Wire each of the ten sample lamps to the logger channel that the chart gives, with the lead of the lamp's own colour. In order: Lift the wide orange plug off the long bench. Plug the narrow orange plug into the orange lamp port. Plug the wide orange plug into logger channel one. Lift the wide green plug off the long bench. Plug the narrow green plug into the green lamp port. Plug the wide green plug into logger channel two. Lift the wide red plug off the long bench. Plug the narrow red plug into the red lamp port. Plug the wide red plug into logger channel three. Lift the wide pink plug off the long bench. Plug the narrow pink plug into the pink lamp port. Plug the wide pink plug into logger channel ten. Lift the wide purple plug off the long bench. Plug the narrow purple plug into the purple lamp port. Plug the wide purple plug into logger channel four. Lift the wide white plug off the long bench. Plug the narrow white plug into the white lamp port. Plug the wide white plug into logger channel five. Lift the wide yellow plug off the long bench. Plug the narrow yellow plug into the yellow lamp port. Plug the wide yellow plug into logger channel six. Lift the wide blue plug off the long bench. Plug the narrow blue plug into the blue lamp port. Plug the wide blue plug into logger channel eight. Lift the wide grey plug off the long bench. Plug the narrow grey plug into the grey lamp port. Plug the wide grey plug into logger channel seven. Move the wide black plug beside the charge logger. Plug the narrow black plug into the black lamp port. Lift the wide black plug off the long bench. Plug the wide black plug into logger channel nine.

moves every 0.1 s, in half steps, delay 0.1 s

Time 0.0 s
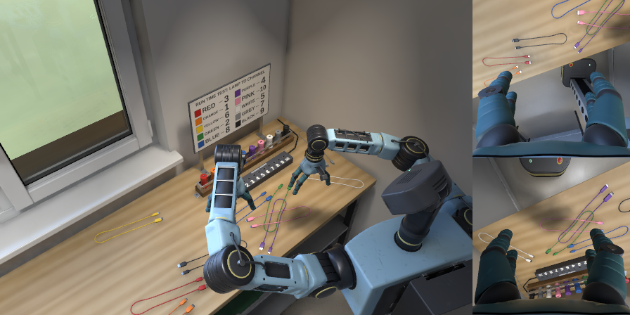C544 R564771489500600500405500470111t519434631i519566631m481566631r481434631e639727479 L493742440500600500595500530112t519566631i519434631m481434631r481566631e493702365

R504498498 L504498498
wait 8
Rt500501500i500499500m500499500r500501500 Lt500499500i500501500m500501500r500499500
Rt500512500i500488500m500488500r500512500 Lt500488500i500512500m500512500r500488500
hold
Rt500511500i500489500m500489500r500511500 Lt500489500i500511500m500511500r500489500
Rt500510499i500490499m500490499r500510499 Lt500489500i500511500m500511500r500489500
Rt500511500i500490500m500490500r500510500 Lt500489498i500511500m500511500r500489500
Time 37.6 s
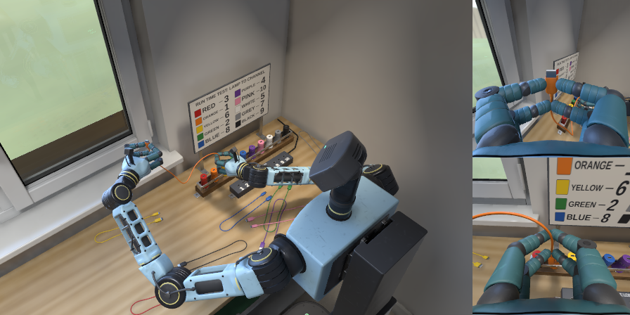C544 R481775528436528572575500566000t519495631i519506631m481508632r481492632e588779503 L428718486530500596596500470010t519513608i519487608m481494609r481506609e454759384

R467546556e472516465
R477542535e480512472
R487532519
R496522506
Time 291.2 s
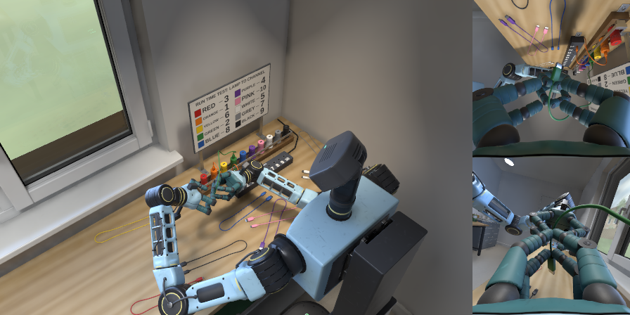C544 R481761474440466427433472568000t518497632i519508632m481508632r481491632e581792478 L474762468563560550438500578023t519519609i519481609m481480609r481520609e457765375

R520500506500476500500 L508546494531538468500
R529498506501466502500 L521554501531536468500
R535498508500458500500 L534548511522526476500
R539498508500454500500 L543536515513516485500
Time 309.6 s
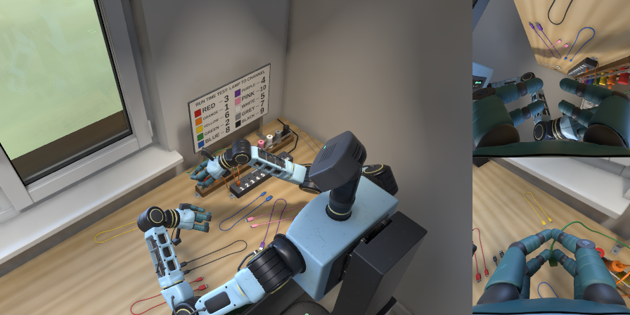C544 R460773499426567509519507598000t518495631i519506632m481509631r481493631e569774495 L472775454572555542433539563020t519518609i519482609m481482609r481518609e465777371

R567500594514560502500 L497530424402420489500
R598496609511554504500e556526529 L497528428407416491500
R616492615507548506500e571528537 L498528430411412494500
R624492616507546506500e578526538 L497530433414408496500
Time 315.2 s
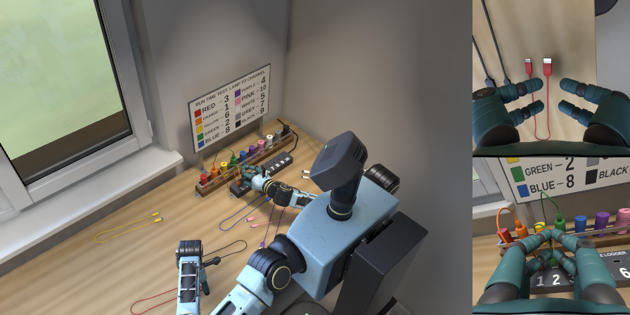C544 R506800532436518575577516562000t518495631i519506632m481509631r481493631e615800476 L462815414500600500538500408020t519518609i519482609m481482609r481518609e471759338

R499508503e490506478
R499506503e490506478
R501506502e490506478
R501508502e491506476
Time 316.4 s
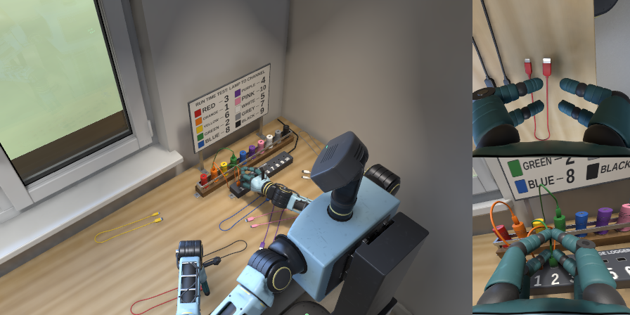C544 R505804533436517575577516562000t518495631i519506632m481509631r481493631e611803465 L462815413500600500538500408020t519518609i519482609m481482609r481518609e471759338

R503516501
R503510501
R503504501
R502500499
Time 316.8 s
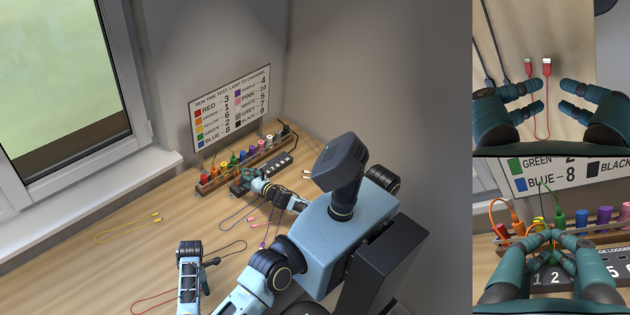C544 R505805533436517575577516562000t518495631i519506632m481509631r481493631e610803462 L462815413500600500538501408020t519518609i519482609m481482609r481518609e471759338

R504498498
hold
hold
hold
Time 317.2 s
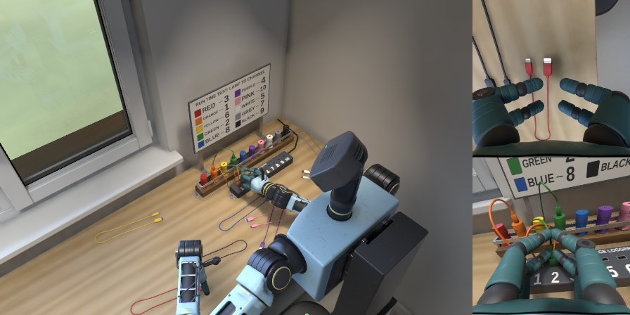C544 R505804533436518575577516562000t518495631i519506632m481509631r481493631e611803462 L462816414500600500538500408020t519518609i519482609m481482609r481518609e471759338

L503508501
L502518504
L502534508
L502546513500502500500
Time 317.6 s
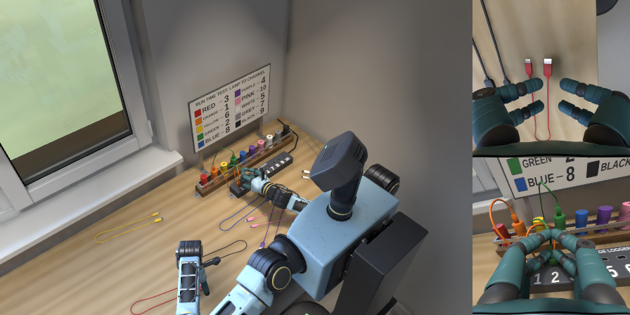C544 R505804533436518575577516562000t518495631i519506632m481509631r481493631e611803462 L462817414500600500538500408020t519518609i519482609m481482609r481518609e471759338

L502548510
L503544507
L504536503
L504530503
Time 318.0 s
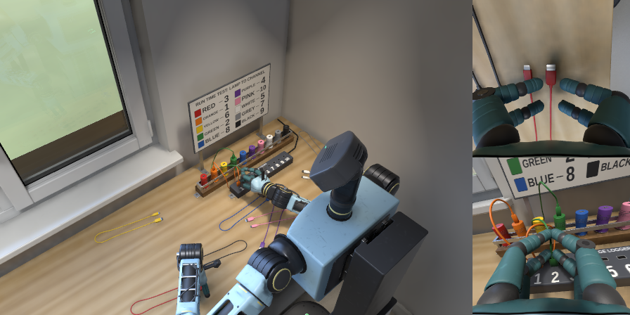C544 R505804533436518575577516561000t518495631i519506632m481509631r481493631e611803462 L462824415500600500538500407020t519518609i519482609m481482609r481518609e470761340

L501522502
L502516499
L502508499
hold
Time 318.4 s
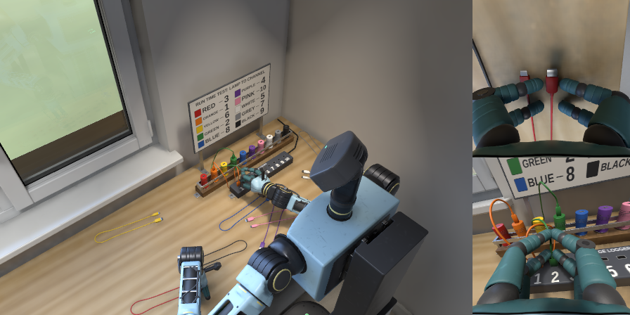C544 R505804533436518575577516562000t518495631i519506632m481509631r481493631e611803462 L462828416500600500538500407019t519518609i519482609m481482609r481518609e471763341

Lt500496501i500504501m500504501r500496501
hold
Lt500496501i500504501m500504501r500496501
Lt500496501i500504501m500504501r500496501
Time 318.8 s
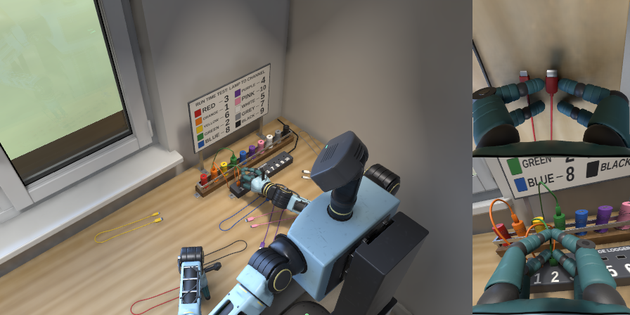C544 R506804533436518575577516562000t518495631i519506632m481509631r481493631e611803462 L462828416500600500538500407014t519515608i519485608m481485608r481515608e471763341

Lt500501501i500499501m500504501r500496501
Lm500504500r500496500
Lm500505500r500495500
Lm500504501r500496501
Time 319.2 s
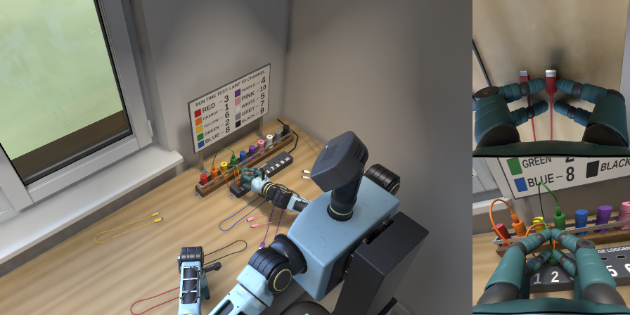C544 R506804533436518575577516562000t518495631i519506632m481509631r481493631e611803462 L462828416500600500537500407011t519513609i519486609m481489609r481511609e471763341

Lt500501501i500499501m500504501r500496501
Lm500504501r500496501
Lm500504501r500496501
Lm500505501r500495501
Lm500505500r500495500
Li500501500m500501499r500499499
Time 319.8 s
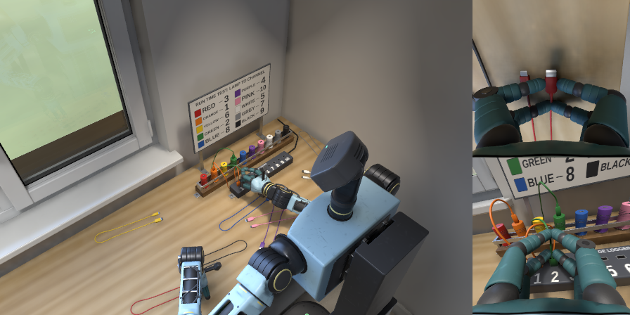C544 R506804533436518575577516562000t518495631i519506632m481509631r481493631e611803462 L462828416499600500538500407013t519514609i519485609m481493610r481506610e471763341

Lt500498499i500503498m500503497r500497497
Lt500497498i500505497m500505496r500496496
L502504499i500504498
L502496499
L502484499m500504498
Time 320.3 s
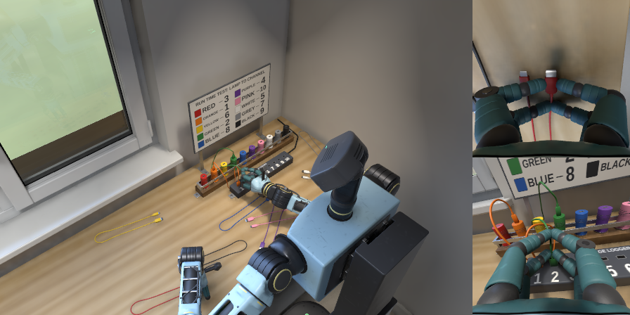C544 R506804533436518575577516562000t518495631i519506632m481509631r481493631e611803462 L462828416500600500537500407011t519513608i519487608m481493608r481506608e471763341

L502470499
L502462499
L504464498
L503474501
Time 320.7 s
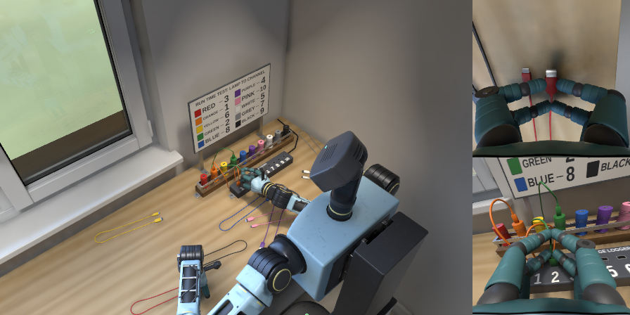C544 R505804533436518575577516562000t518495631i519506632m481509631r481493631e611803462 L462825416500600500538500407011t519513608i519487608m481493609r481507609e470761340

L503484501
hold
hold
hold
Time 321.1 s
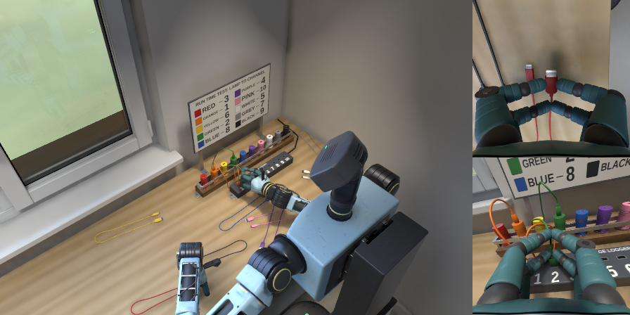C544 R505804533436518575577516562000t518495631i519506632m481509631r481493631e611803462 L462822416500600500538500407011t519513608i519487608m481493609r481507609e470760340

hold
Rt500510495i500483491m500485493r500515493 L502496499
Rt500502497i500493495m500493496r500506496 L502492499501500497500
Rt500493499i500505498m500503499r500496499 L503482501503498492500
Rt500490500i500509499m500506500r500492500 L503474501506498488500
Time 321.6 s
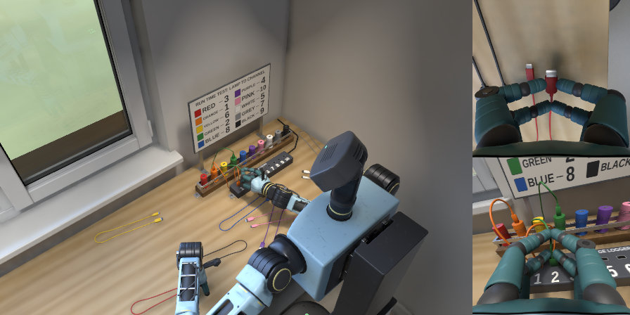C544 R505804533436518575577516562000t518494631i519506632m481509631r481493631e611803462 L462821416501600500538500407011t519513608i519487608m481493609r481507609e470760340

Rm500506500r500491500 L503462501509496482500
Rm500506501 L503452501511496477500
Rr500497500 L503440501514496469500
Rm500501500 L503430501516496464500
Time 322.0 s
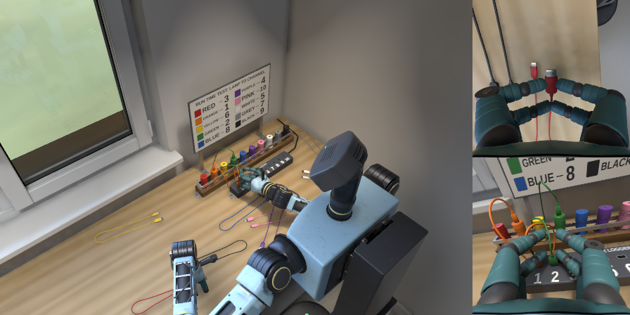C544 R505805533436518575577516562012t518485631i519514631m481515631r481484631e611803462 L462815416511599505540501408011t519513608i519487608m481493609r481507609e471760339

R505496497m500499500r500501500 L504418503520496457500
R509494491 L503406501522496454500
R521488479 L503390501525496450500e500508504
R532482465 L503374501525496446500e486484504
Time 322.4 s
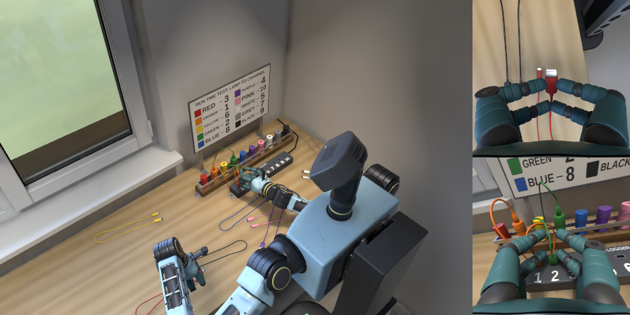C544 R506804532436518575577516562013t518485631i519515631m481515631r481485631e611803462 L462802417532593516542501409011t519513608i519487608m481493609r481507609e473762338

R546474452499500498500 L501358502526496443500e477472507
R555468448498498496500t500496500i500504500m500503500r500497500 L499342503527494441500e474472510
R553462466493494486500 L498332501529494440500e473472513
R543458488487484473500m500503500 L498324501530496442500
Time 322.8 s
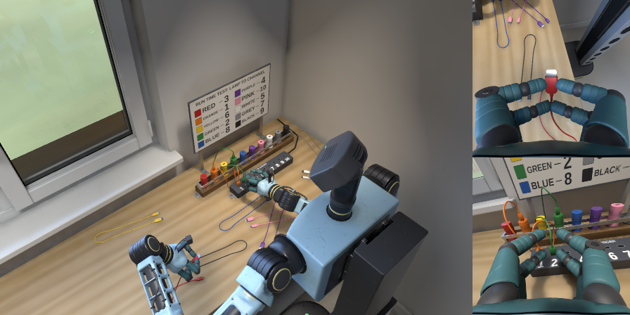C544 R513800525436519575577516562016t518483631i519516631m481516631r481484631e617803459 L463780417557577529545501411011t519513608i519487608m481493609r481507609e471760339

R530456512481470456500 L498316501529498444500
R519458522477456442500 L497312504528498447500
R518458514478442435500 L497308504527498450500
R521460501480434434500 L500310504524498453500
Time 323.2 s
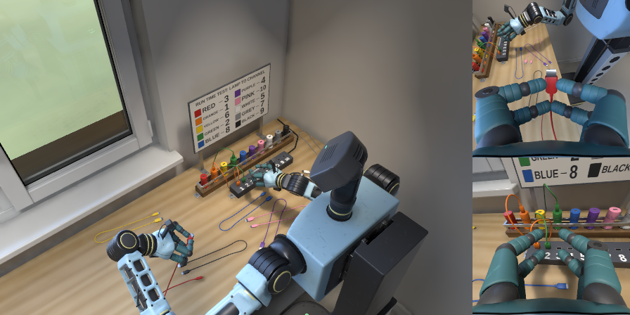C544 R517795526433541562570506572021t518481631i519519631m481518631r481482631e624800472 L462751418575552540547501412011t519513608i519487608m481493609r481506609e466754342

R526464485484436443500 L503334507521498461500
R530470479488442455500 L507362510516498468500
R530476475492446464500e507448572 L510388511515498475500e485460511
R535478472491446467500e511450561 L512396516511498477500e479492530
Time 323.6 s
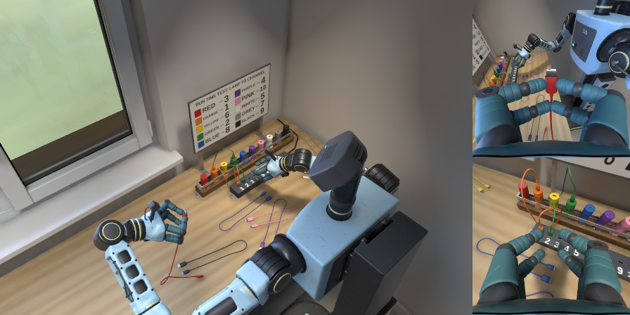C544 R520790524433565535543495590021t518481631i519519631m481518631r481482631e624791493 L463726419584531545547500412011t519513608i519487608m481494609r481506609e462745343

R546478463493436466500 L519390526513498476500e471516551
R559476452491426462500 L527380538513498476500e462522573
R575474443492416464500 L537378555513498476500e459532595
R582474439491414467500 L550382567512498479500e456532618
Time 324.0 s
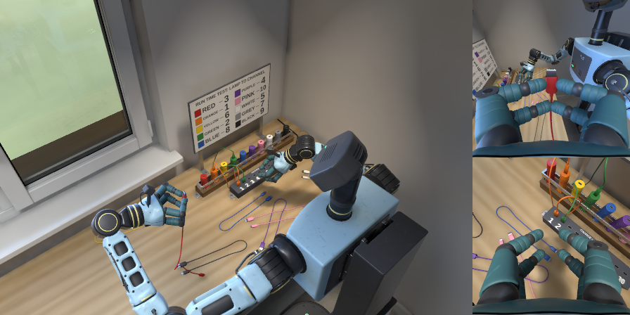C544 R527788517439578511509494599021t518481631i519519631m481518631r481482631e627783502 L465709423586518548548500413011t519513608i519487608m481494609r481506609e459744349

R575478447492426473500 L560394580510500480500e462536635
R558484459493444481500 L570408591509500482500e471532644
R536490474495466489500 L577424603510498484500e483532652
L585440610509498487500e493522640
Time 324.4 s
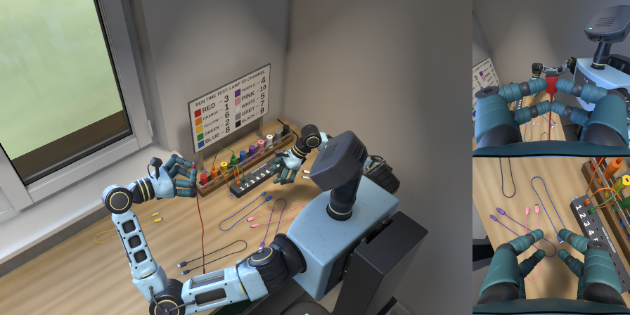C544 R538785509451586487472498596021t518481631i519519631m481518631r481482631e631776506 L473692435587507548548500412011t519513608i519487608m481494609r481506609e452749368

L589460613506498488500
L589480613505498491500
L584500608
R502498499 L578512600
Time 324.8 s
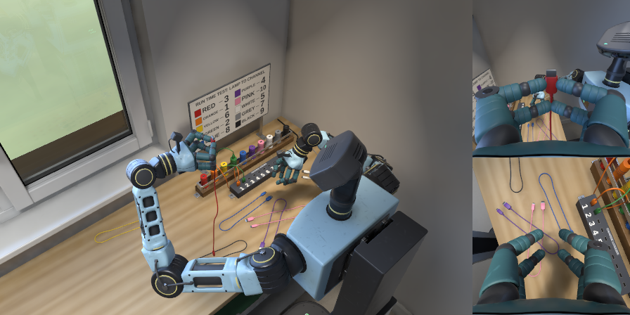C544 R540785508453587484467500594021t518481631i519519631m481518631r481482631e631776507 L487686453588501548548500412011t519513608i519487608m481494609r481506609e452751388

L566522588
L551526575
L532530558
L513530542
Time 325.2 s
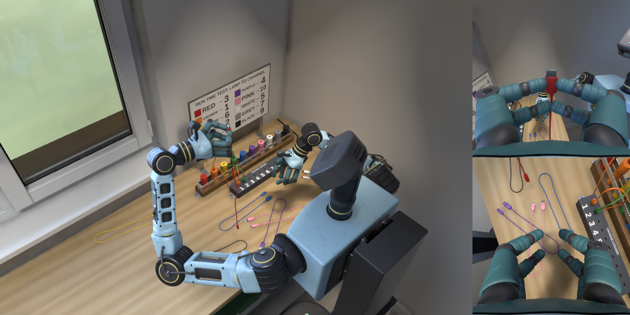C544 R540784508453587483467500594021t518481631i519519631m481518631r481482631e631776507 L496689466587500548548500413011t519513608i519487608m481494609r481506609e454753397

L493532523
L477532507
L457534489
L442534475
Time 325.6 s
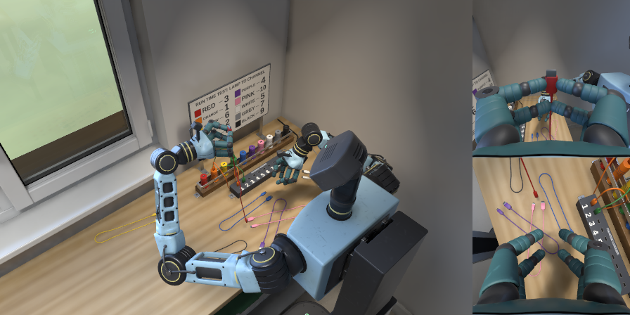C544 R540784508453587483467500594021t518481631i519519631m481518631r481482631e631776507 L495694471587499549549500413011t519513608i519487608m481494609r481506609e455755399

L426534460
L418534453
L415532447
R500502496 L415530447
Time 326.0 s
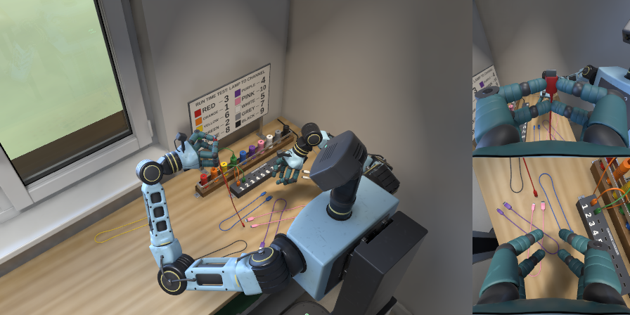C544 R540784508453587483467500594021t518481631i519519631m481518631r481482631e631776507 L484700465587499549549500413011t519513608i519487608m481494609r481506608e455758393

R491508486499498503500 L421526449
R477518471497494508500 L425524454
R455536448492488517500 L434520458
R436552426489482523500 L440520462e495490480
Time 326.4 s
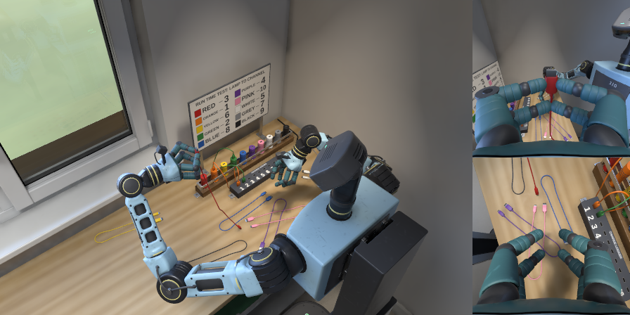C544 R537786505451585482465500594021t518481631i519519631m481518631r481482631e630777506 L471704458587499549549500413011t519513608i519487608m481494609r481506608e454759388

R421566409487480528500 L449518467
R414570403488480530500 L458518471
R417570409489482527500 L467516478
R423564421491486522500 L479514483
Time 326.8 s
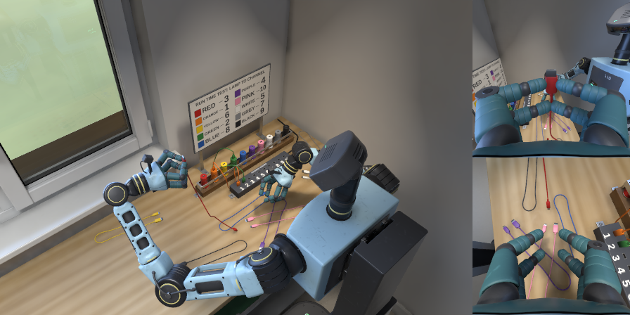C544 R525796492443577471456501590021t518481631i519519631m481518631r481482631e626784501 L462707453587499549549500413011t519513608i519487608m481494609r481506608e454758385

R433558439 L489512490
R443550454497496508500 L496510495
R459538469 L499506498
R471526481 L502504499
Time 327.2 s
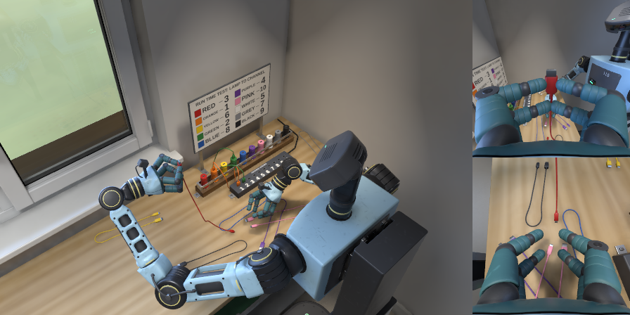C544 R514805482439571465451500587021t518481631i519519631m481518631r481482631e620790495 L459709451587499549549500413011t519513608i519487608m481494609r481506608e454759384

R484514490
hold
hold
hold
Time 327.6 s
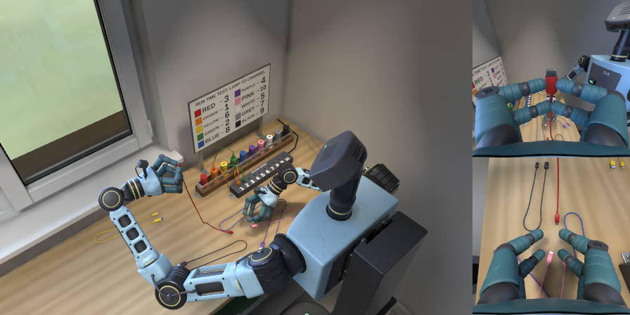C544 R511808480438571465451500587021t518481631i519519631m481518631r481482631e617792493 L459710451587500549549500413011t519513608i519487608m481494609r481506608e454759384

hold
hold
hold
hold
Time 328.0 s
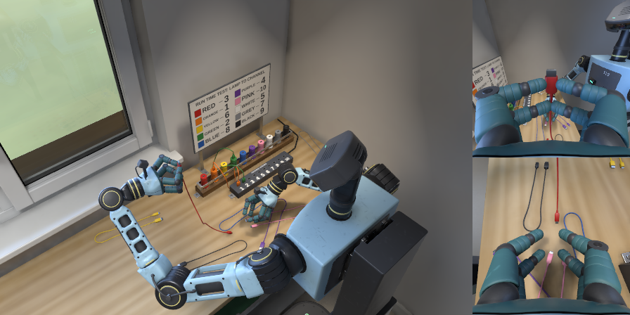C544 R511808480438571465451500587021t518481631i519519631m481518631r481482631e617792493 L459710451587500549549500413011t519513608i519487608m481494609r481506608e454759384

hold
hold
hold
hold
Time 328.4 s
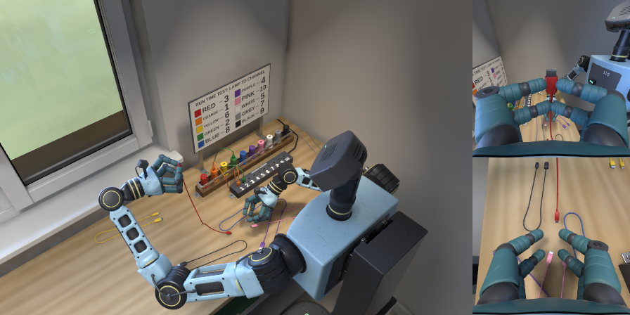C544 R511808480438571465451500587021t518481631i519519631m481518631r481482631e617792493 L459710451587500549549500413011t519513608i519487608m481494609r481506608e454759384

hold
hold
hold
R493500494503500496500
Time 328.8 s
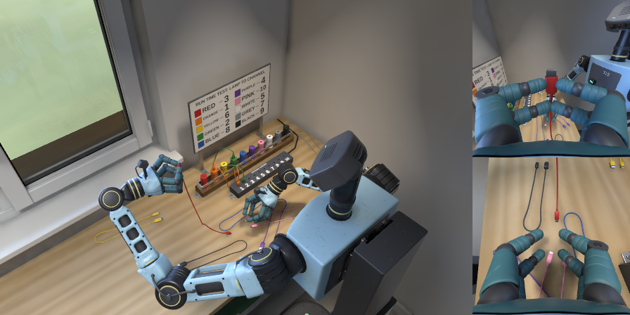C544 R511808481438571465451500587021t518481631i519519631m481518631r481482631e617792493 L459710451587500549549500413011t519513608i519487608m481494609r481506608e454759384

R480500490505500491500
R457502478510500484500
R435504471513502476500
R419506465517502470500
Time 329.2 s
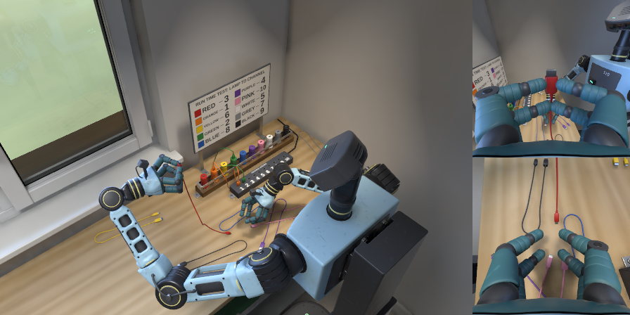C544 R507808479442575467451500587021t518481631i519519631m481518631r481482631e613792493 L460710451587500549549500413011t519513608i519487608m481494609r481506608e454759384

R411506462519502469500
R411506462520502468500
R416508462519502471500
R429516467515502475500
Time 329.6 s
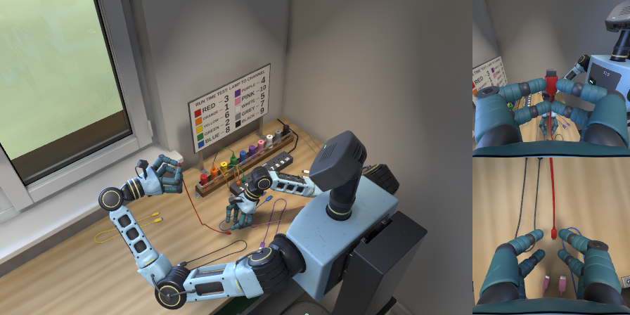C544 R493810474456586475452501587021t518481631i519519631m481518631r481482631e592789493 L459710451587500549549500413011t519513608i519487608m481494609r481506608e454759384

R445526473512500483500
R463532482
R478532486
R488526493
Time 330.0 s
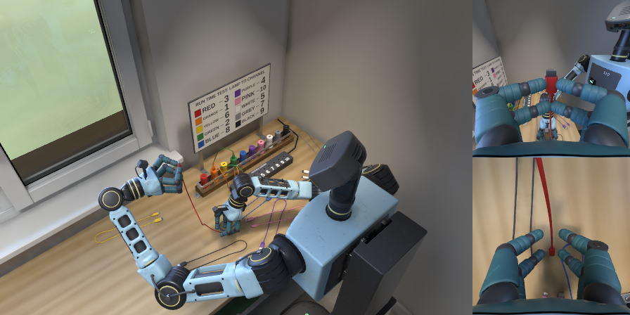C544 R484814470465592481452500587021t518481631i519519631m481518631r481482631e577784490 L459710451587500549549500413011t519513608i519487608m481494609r481506608e454759384

R496518495
hold
hold
R502500499
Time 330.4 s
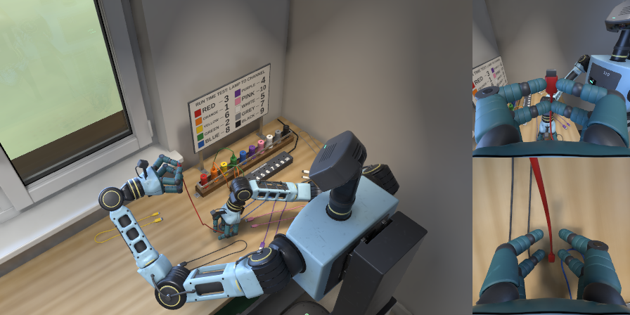C544 R482817469465592481452500588021t518481631i519519631m481518631r481482631e576784488 L459710451587500549549500413011t519513608i519487608m481494609r481506608e454759384

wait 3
R502498499497500504500
R499496498496500506500t500505500i500495500m500495500r500504500
hold
R499496498498500505500t500505500i500495500m500495500r500504500
